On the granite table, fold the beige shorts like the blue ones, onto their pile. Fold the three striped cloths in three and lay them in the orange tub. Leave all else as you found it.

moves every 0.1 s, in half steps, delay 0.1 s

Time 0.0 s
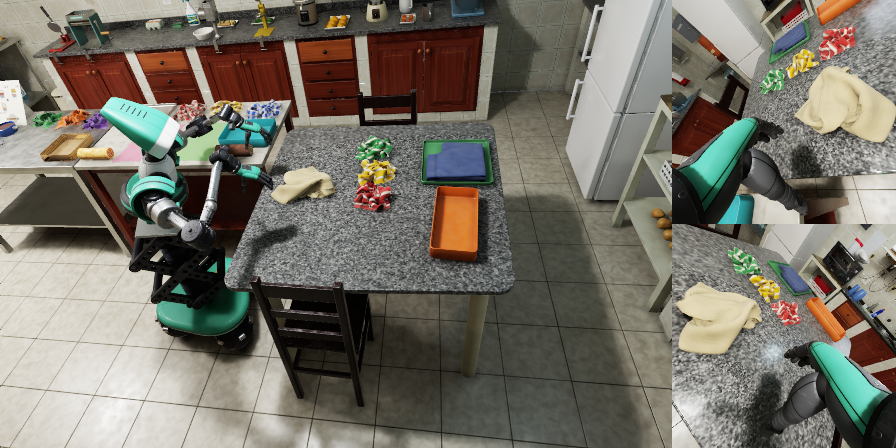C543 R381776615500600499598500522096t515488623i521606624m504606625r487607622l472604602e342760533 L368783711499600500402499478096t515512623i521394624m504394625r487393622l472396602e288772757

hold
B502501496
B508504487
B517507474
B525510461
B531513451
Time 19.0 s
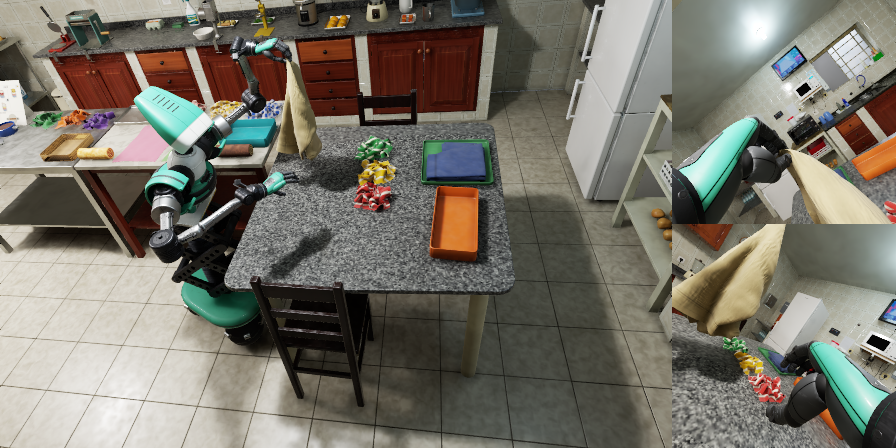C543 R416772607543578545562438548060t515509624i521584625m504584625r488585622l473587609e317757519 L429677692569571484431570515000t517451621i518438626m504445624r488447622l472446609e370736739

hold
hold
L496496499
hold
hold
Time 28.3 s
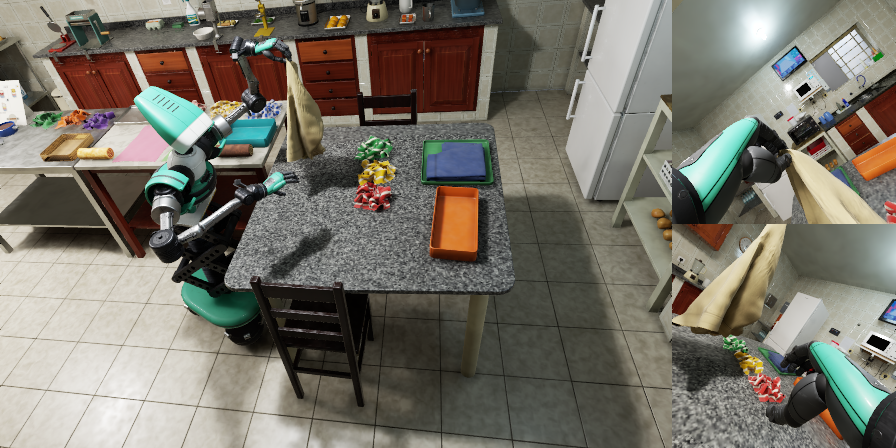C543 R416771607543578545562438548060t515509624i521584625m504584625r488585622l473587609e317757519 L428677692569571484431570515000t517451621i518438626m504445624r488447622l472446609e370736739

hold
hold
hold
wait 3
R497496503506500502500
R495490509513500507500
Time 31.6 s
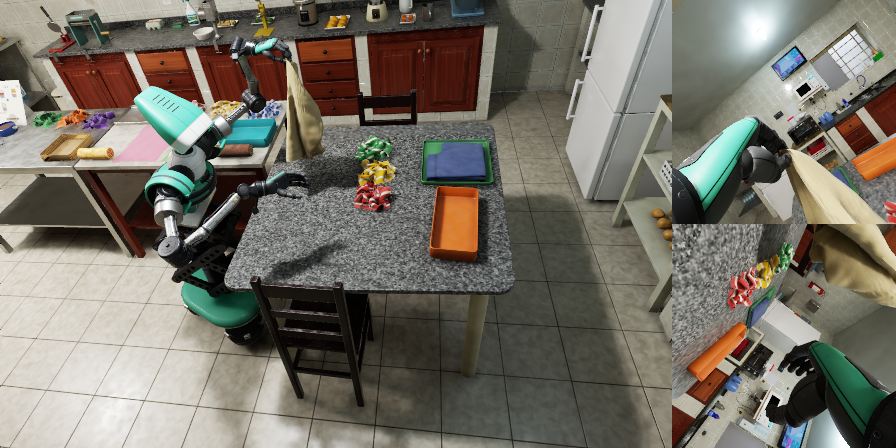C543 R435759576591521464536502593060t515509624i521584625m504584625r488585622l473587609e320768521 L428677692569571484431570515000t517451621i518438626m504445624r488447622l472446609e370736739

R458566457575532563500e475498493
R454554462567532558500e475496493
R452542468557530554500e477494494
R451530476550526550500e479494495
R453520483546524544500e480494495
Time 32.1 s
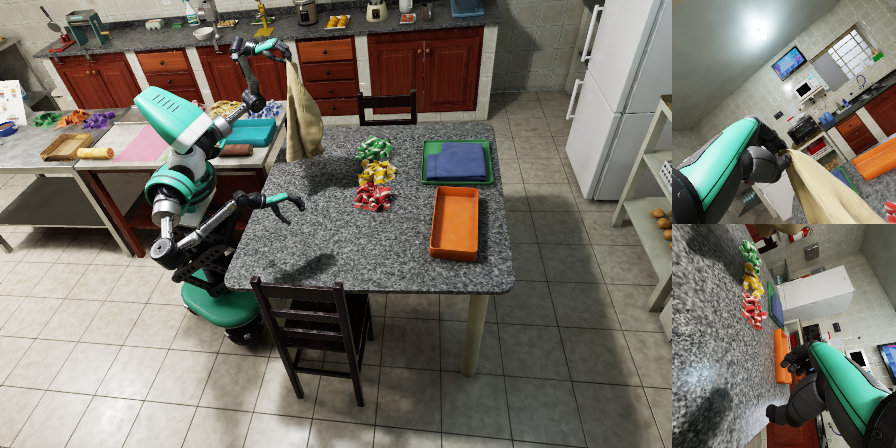C543 R425777567556579476564476573060t515509624i521584625m504584625r488585622l473587609e313767519 L428677692569571484431570515000t517451621i518438626m504445624r488447622l472446609e370736739

R458514487540520538500e482494496
R465508490532516530500e484494497
R471504492525514526500e488498498
R476500496519510519500
R484500498512506513500
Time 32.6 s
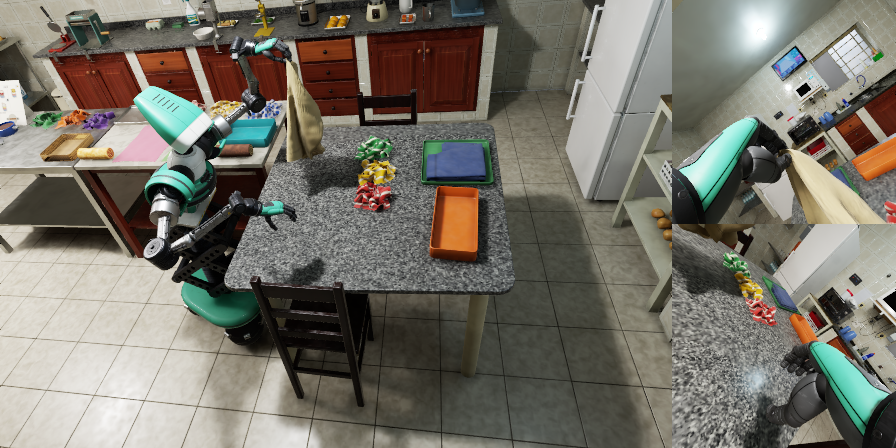C543 R412782564521598503585480549060t515509624i521584625m504584625r488585622l473587609e309765518 L428677692569571484431570515000t517451621i518438626m504445624r488447622l472446609e370736739

R492500499506504506500
hold
hold
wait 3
R498498499
R496498499
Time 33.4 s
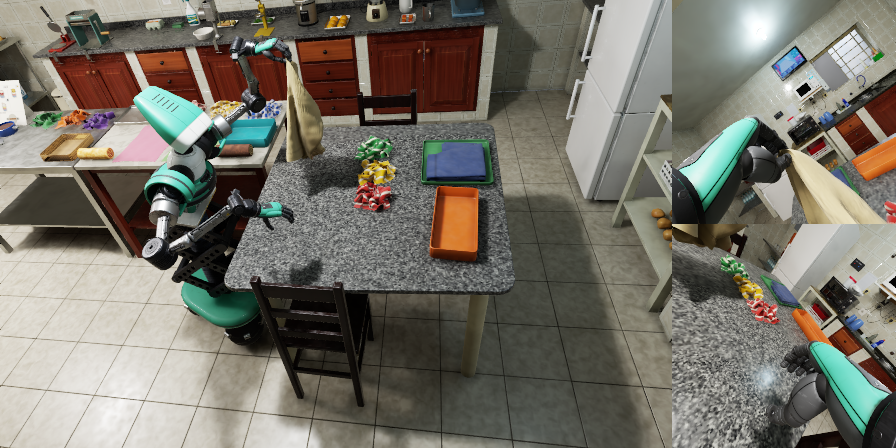C543 R410782564516598508587482545060t515509624i521584625m504584625r488585622l473587609e308765518 L428677692569571484431570515000t517451621i518438626m504445624r488447622l472446609e370736739

hold
hold
hold
L493498491500504500500
L486498480500508500500
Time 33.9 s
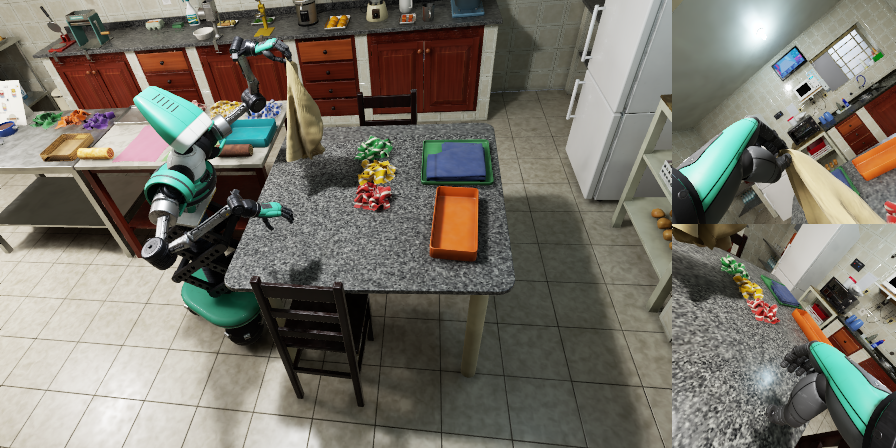C543 R409782564516598508587482545060t515509624i521584625m504584625r488585622l473587609e307765518 L428677692569571484431570516000t517451621i518438626m504445624r488447622l472446609e370736739

L479500465500516500500
L475502457500520500500
L474502455500522500500
L474504455500522500500
L472506454500522500500
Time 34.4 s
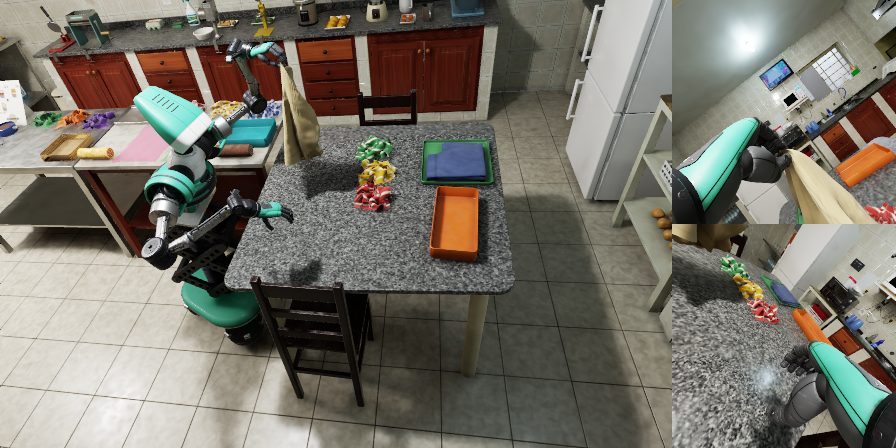C543 R409782564516598508587482545060t515509624i521584625m504584625r488585622l473587609e307765518 L423678682565571474434570526000t517451621i518438626m504446624r488447622l472446609e372737737

L473506456500522500500
L473506456498524499500
L475508457498524499500
L474512459500522500500
L476512460500522500500
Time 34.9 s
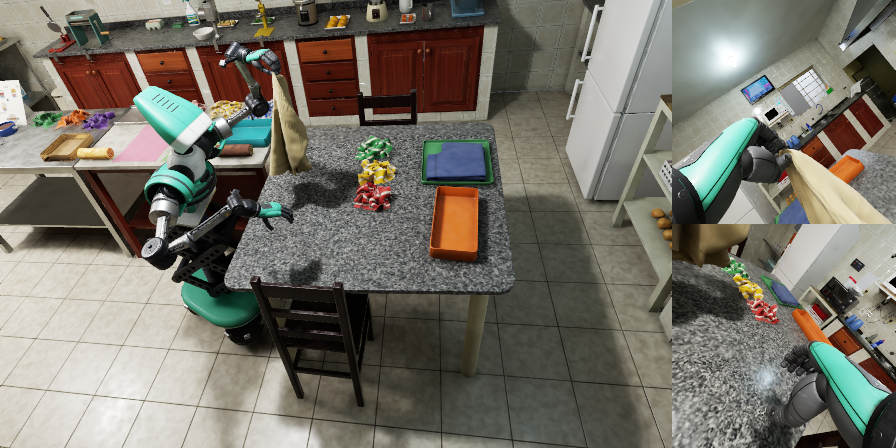C543 R409782563516598508587482545060t515509624i521584625m504584625r488585622l473587609e307765518 L417680671560571462440571537000t517451621i518438626m504446624r488447622l472446609e374739734

L476512460500522500500
L475512462500522500500e507512492
L475514462500522500500e506514494
L477514462500522500500
L477516464500524500500
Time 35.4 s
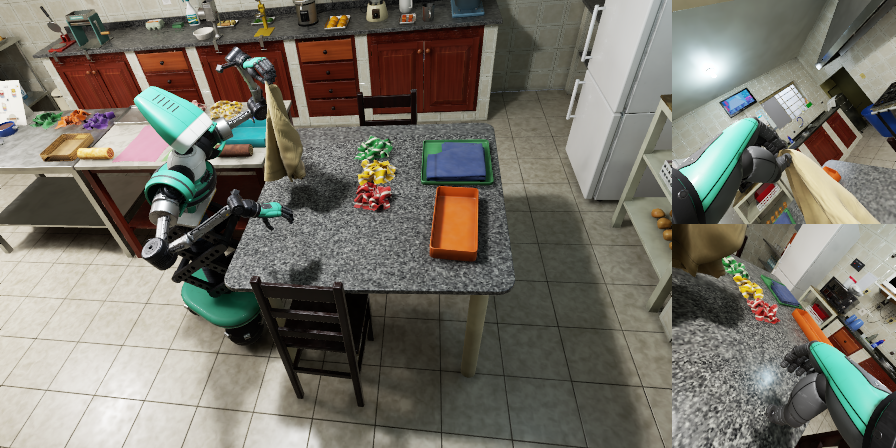C543 R409782564516598508587482545060t515509624i521584625m504584625r488585622l473587609e308765518 L410684659551571451449571549000t517451621i518438626m504446624r488447622l472446609e376743731

L477516464500524500500
L477518464500522500500
L477518464500522500500
L477522464500522500500
L475526462501520503500
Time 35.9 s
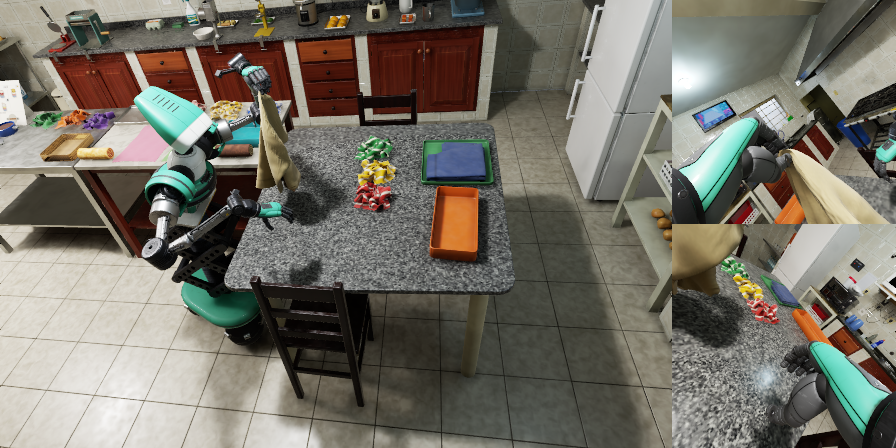C543 R409782563516598508587482545060t515509624i521584625m504584625r488585622l473587609e308765518 L403689649540571442461571559000t517451621i518438626m504446624r488447622l472446609e379748727

L475530462501518503500
L477534464504516501500
L478540467504516501500
L479542469504516501500
L485548476503514503500
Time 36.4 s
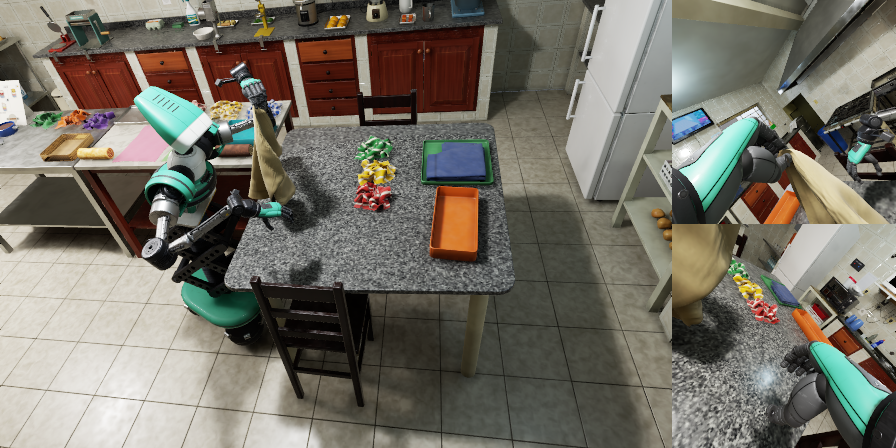C543 R409782563516598508587482545060t515509624i521584625m504584625r488585622l473587609e308765518 L397699640530573438469569566000t517451621i518438626m504446624r488447622l472446609e381754724

L491552484503514503500
L501554496504510501500
L513552505506504502500
L521550512
L529548515506500502500
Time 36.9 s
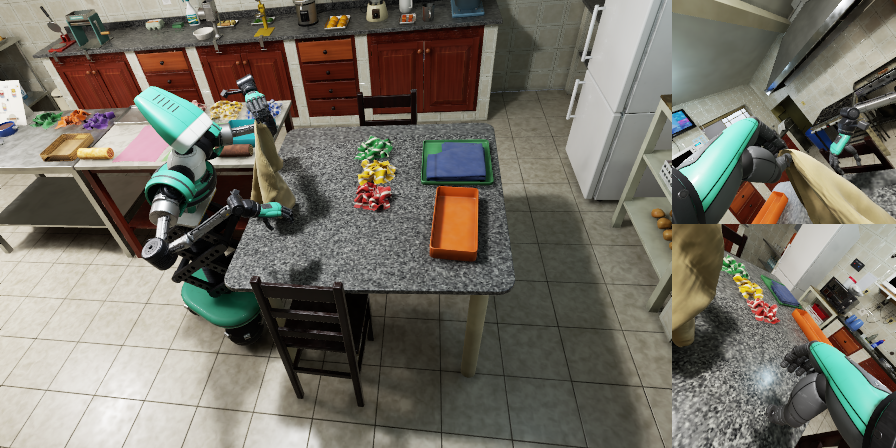C543 R409782564516598508587482545060t515509624i521584625m504584625r488585622l473587609e308765518 L397712637523576439473565571000t517451621i518438626m504446624r488447622l472446609e380764724

L533546516506500502500
L534544517
L534544517504500501500
L532544518506500502500
L532544518506498502500
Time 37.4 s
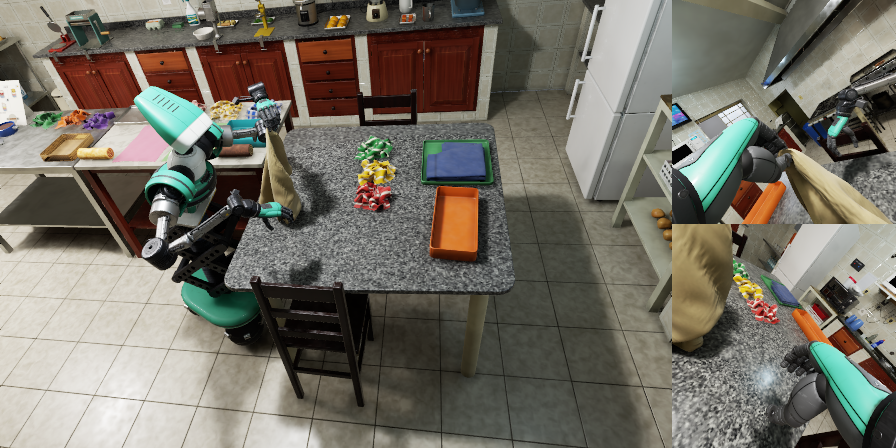C543 R409782563516598508587482545060t515509624i521584625m504584625r488585622l473587609e308765518 L406725641522578442473562573000t517451621i518438626m504446624r488447622l472446609e377773728

L533544516506496502500
L533546516506496502500
L533546516506496502500
L533544516503496503500
L533544516503496503500
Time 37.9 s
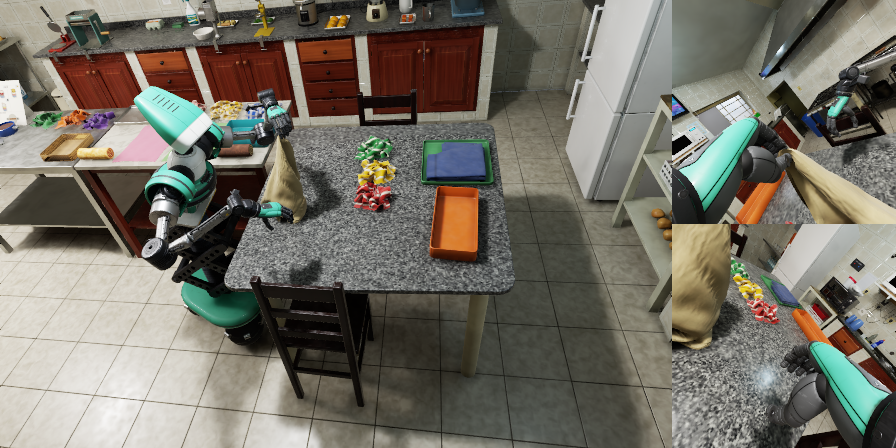C543 R409782563516598508587482545060t515509624i521584625m504584625r488585622l473587609e308765518 L414737646523581446469558575000t517450621i518438626m504446624r488447622l472446609e373780732

L534544518506494502500
L534544518506494502500
L534542518506496502500
L534542517506496502500
L536542517506496502500
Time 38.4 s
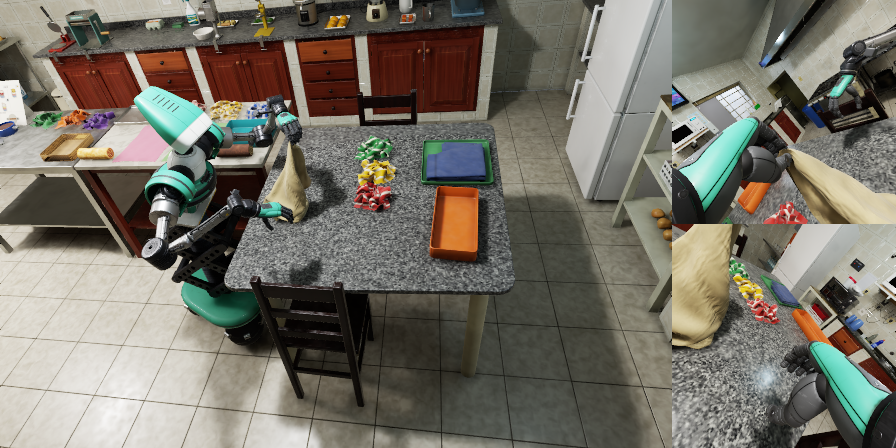C543 R409782564516598508587482545060t515509624i521584625m504584625r488585622l473587609e308765518 L423749651523584450465555576000t518450621i518438626m504446624r488447622l472446609e370784734

L536542519504496501500
L536542519504494501500
L534538518504494501500
L528532516504496501500
L521522512504498501500
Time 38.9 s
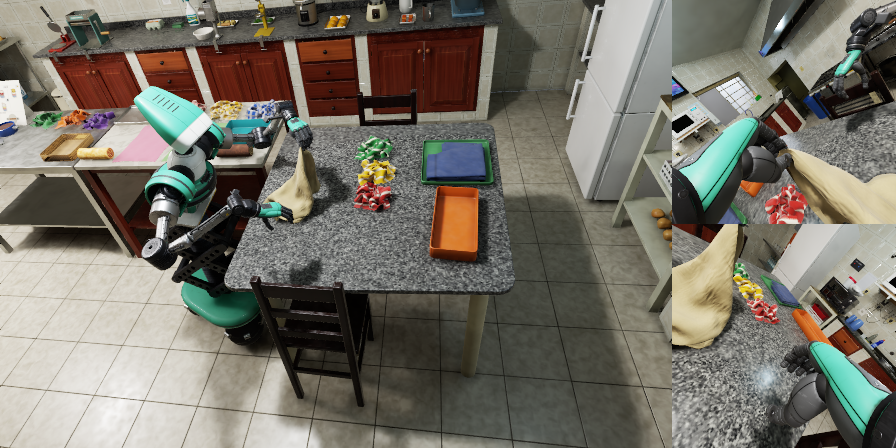C543 R409782564516598508587482545060t515509624i521584625m504584625r488585622l473587609e308765518 L432760655523586455461551576000t518450621i518438626m504446624r488447622l472446609e367788736

L513510507
L504502501
hold
hold
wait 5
L498498499e496480524
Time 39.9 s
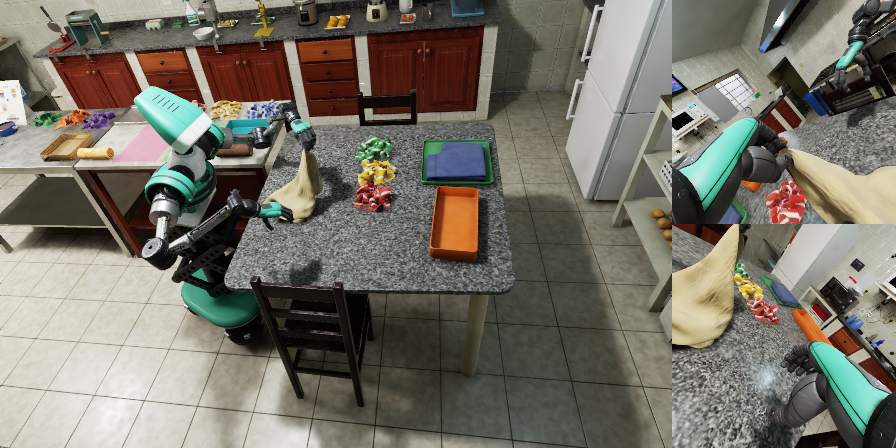C543 R409782563516598508587482545060t515509624i521584625m504584625r488585622l473587609e308765518 L434762657523587456460550577000t518450621i518438626m504446624r488447622l472446609e367788736

Le490456545
Le488444553
Le486444546
L500498500e485444541
Le487444536
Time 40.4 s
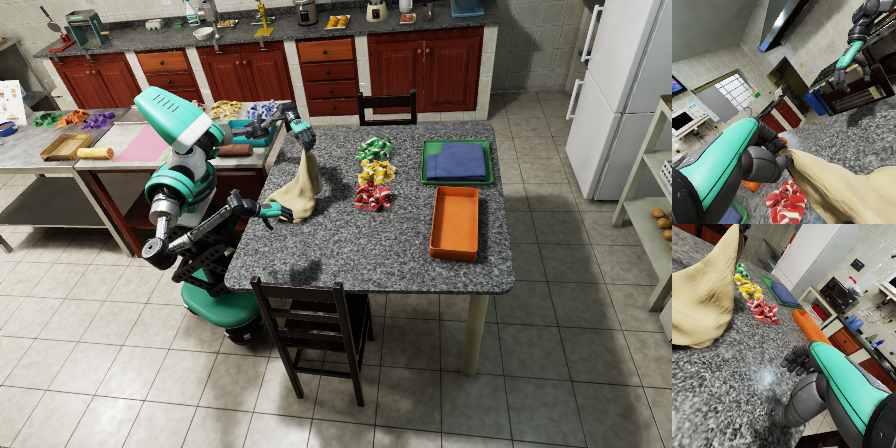C543 R409782564516598508587482545060t515509624i521584625m504584625r488585622l473587609e308765518 L434762657523587456460550577000t518450621i518438626m504446624r488447622l472446609e365778745

R500500500 Le487448529
Le487450525
Le489456519
hold
hold
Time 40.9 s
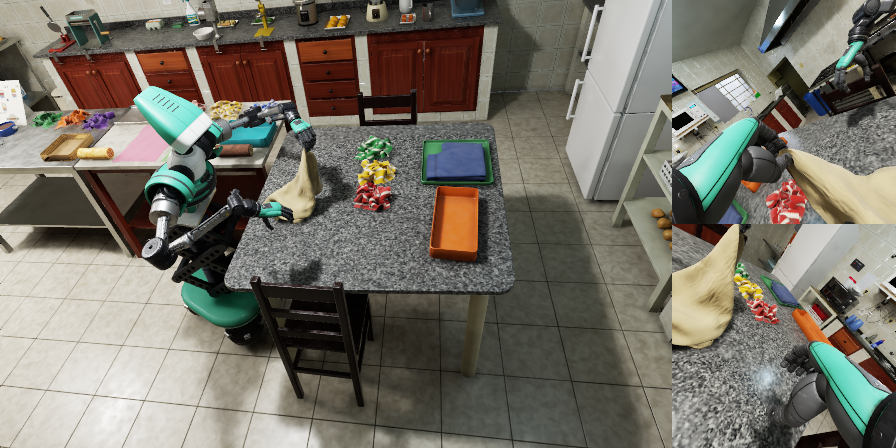C543 R409782564516598508587482545060t515509624i521584625m504584625r488585622l473587609e308765518 L434762657523587456460550577000t518450621i518438626m504446624r488447622l472446609e362765753

hold
hold
hold
L503502510500498500500
L512504521502496501500
L520506535504492501500
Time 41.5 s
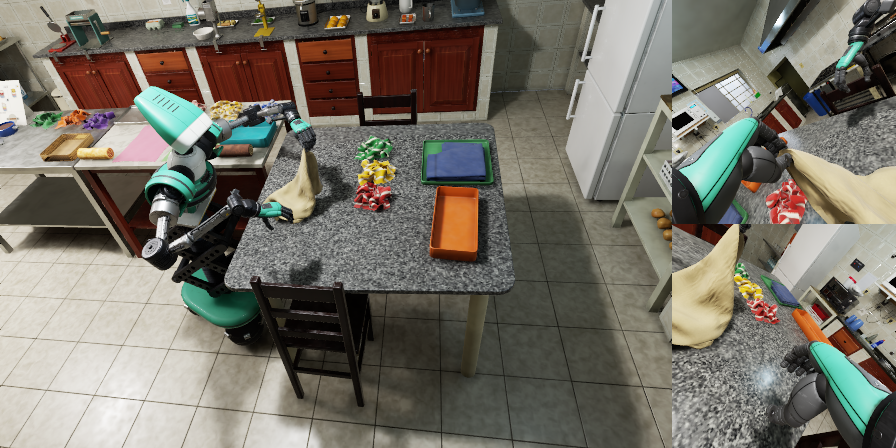C543 R409782564516598508587482545060t515509624i521584625m504584625r488585622l473587609e308765518 L435762657523587456459550577000t518450621i518438626m504446624r488447622l472446609e361764753

L524510545503490503500
L525512549503488503500
L527512550503488503500
L527510550503488503500
L526512547504488501500
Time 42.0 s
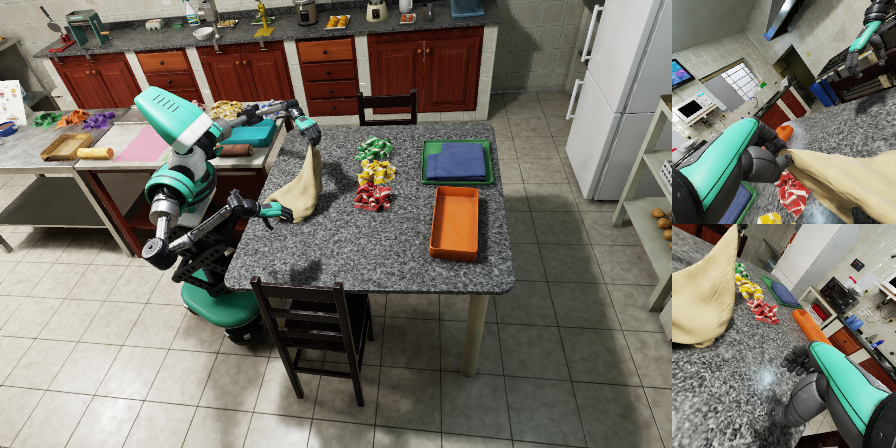C543 R409782564516598508587482545060t515509624i521584625m504584625r488585622l473587609e308765518 L441765668525588461452547574000t518450621i518437626m504446624r488447622l472446609e358764756

L525512549506488502500e488492511
L524512551505488504500e488490511
L522512550503488503500
L523514549504488501500
L522514550504488501500
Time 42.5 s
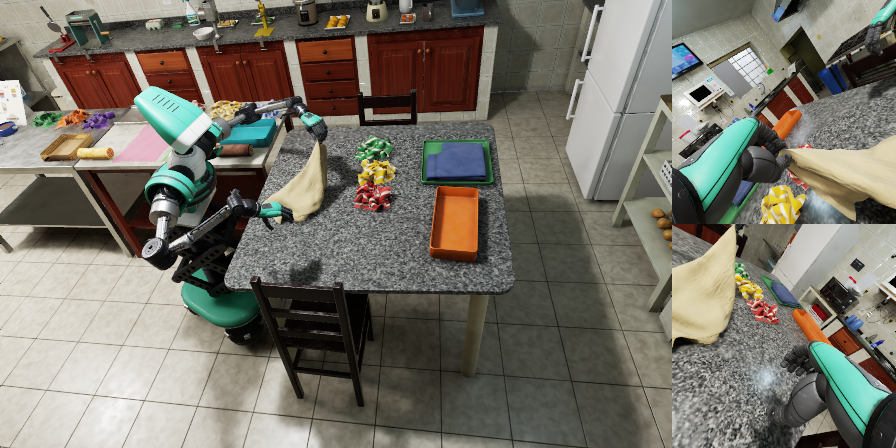C543 R409782564516598508587482545060t515509624i521584625m504584625r488585622l473587609e308765518 L447769681527590466443543570000t518450621i518437626m504446624r488447622l472446609e356763758

L520514550503488503500
L520514550505488504500
L520514550505488504500
L520516552503486503500
L517516553503486503500
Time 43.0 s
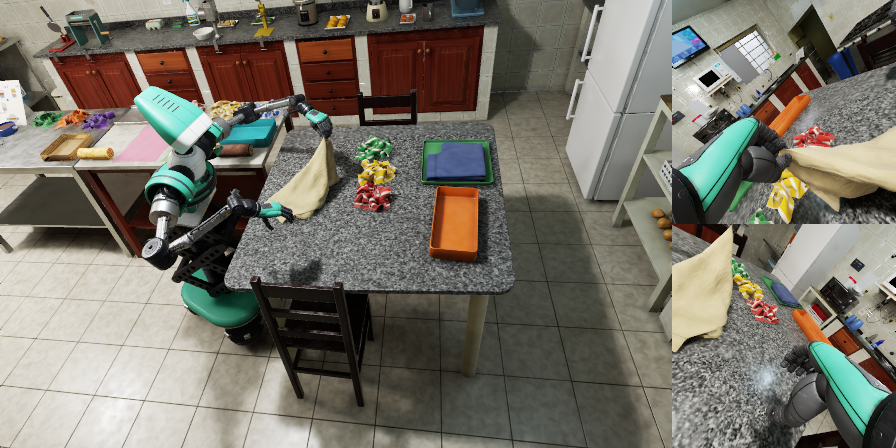C543 R409782564516598508587482545060t515509624i521584625m504584625r488585622l473587609e308765518 L453773694527592473435539565000t518450621i518437626m504446624r488447622l472446609e354763759

L517516553503486503500
L516516550503486503500
L516518550503484503500
L516518550503484503500
L518518551501484503500
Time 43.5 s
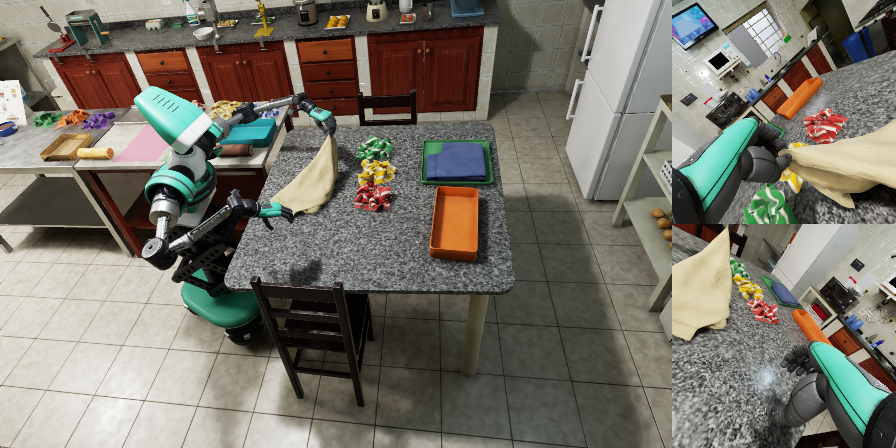C543 R409782564516598508587482545060t515509624i521584625m504584625r488585622l473587609e308765518 L458778708528594478425535557000t518450621i518437626m504446624r488447622l472446609e352763761

L516518550501484503500
L516520550503484503500
L514520550503484503500e497494503
L515520552503484503500e497494503
L513520552503484503500
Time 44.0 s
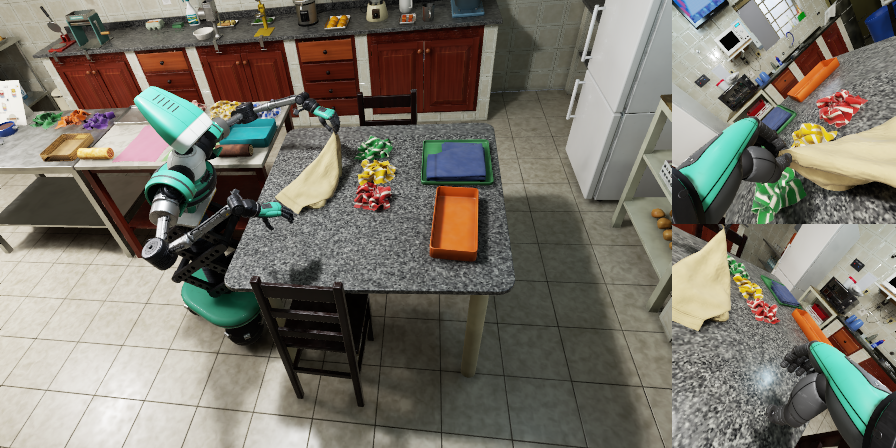C543 R409782564516598508587482545060t515509624i521584625m504584625r488585622l473587609e308765518 L462783721527595484417532546000t518450621i518437626m504446624r488447622l472446609e350763762

L513522552502484505500
L513520552501486503500
L512522551501486503500
L510520548503484503500
L509518539503486503500
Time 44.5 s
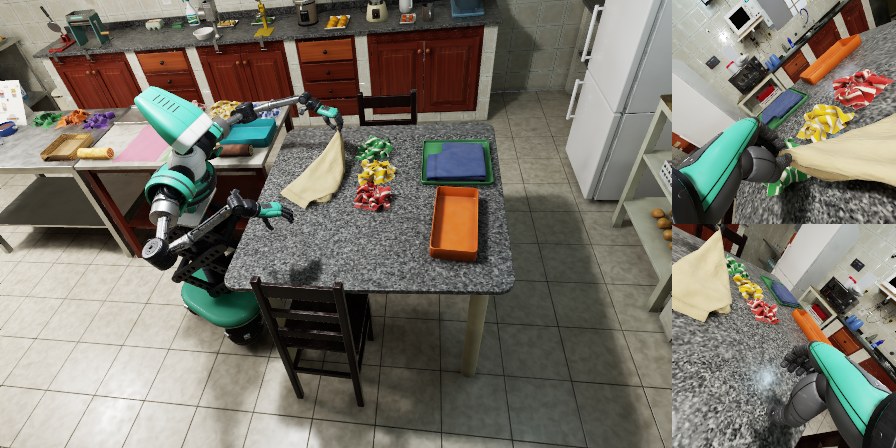C543 R409782564516598508587482545060t515509624i521584625m504584625r488585622l473587609e308765518 L465789735526596489411528535000t518450621i517437626m504446624r488447622l472446609e350763762

L506512530501492503500
L503508516502496501500
hold
hold
hold
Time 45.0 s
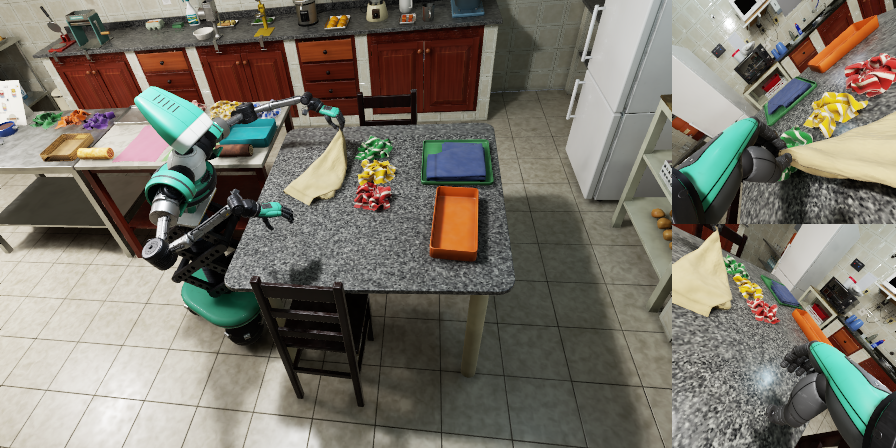C543 R409782564516598508587482545060t515509624i521584625m504584625r488585622l473587609e308765518 L467792741525596493408526529000t518450621i517437626m504446624r488447622l472446609e350764762

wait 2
R499500502
R501506515501498498500
R502514530503496497500
R505524551505494493500
R507530564506492489500
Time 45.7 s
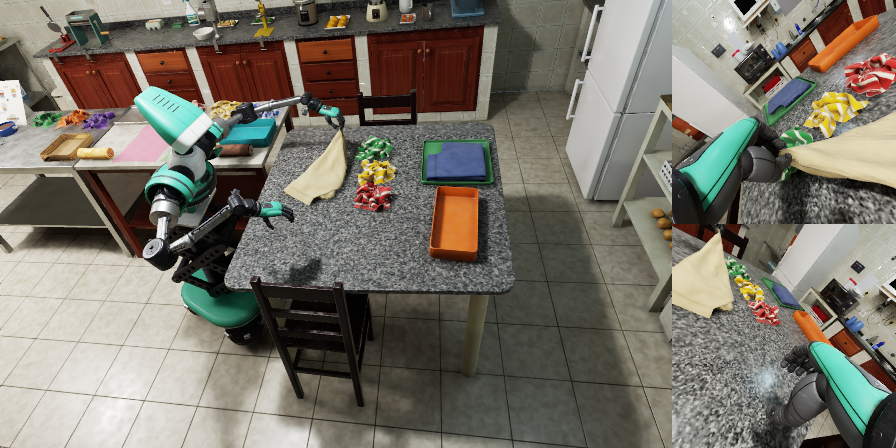C543 R410783566517598509587481546060t515509624i521584625m504584625r488585622l473587609e308766518 L467792741525596493408526529000t518450621i517437626m504446624r488447622l472446609e350764762

R506534572508492490500 L499498502497500501500
R507536570508492490500
R507538570506492489500 L500498500500500500500
R507538570507492487500
R507538570508492488500e519530513
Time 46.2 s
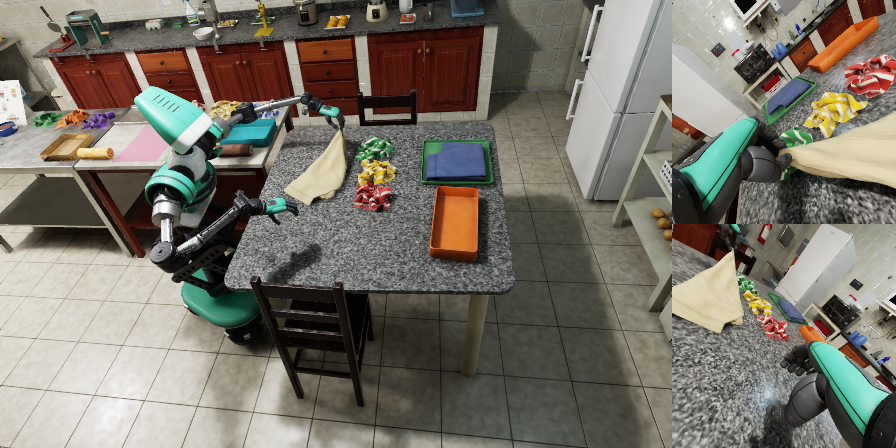C543 R412792584524596516581471551060t515509624i521584625m504584625r488585622l473587609e312773520 L467792741525597492408526529000t518450621i517437626m504446624r488447622l472446609e351764761

R507540568508492488500
R507542568506492489500
R506544568506490489500
R506542566509492486500
R507544564512492485500
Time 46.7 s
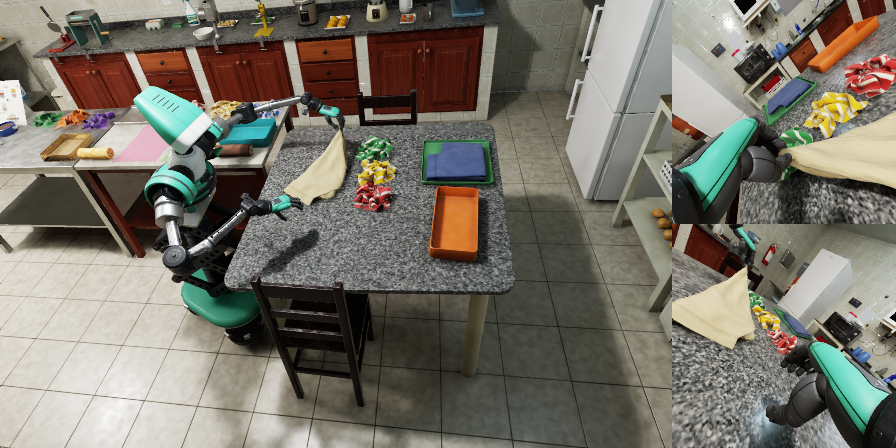C543 R414803603532592524573460555060t515509624i521584625m504584625r488585622l473587609e318783524 L467792741525597492408526529000t518450621i517437626m504446624r488447622l472446609e350764761

R506546566514492486500
R507548564512494485500
R505550563512494485500
R506548560512494485500
R504540548510494489500
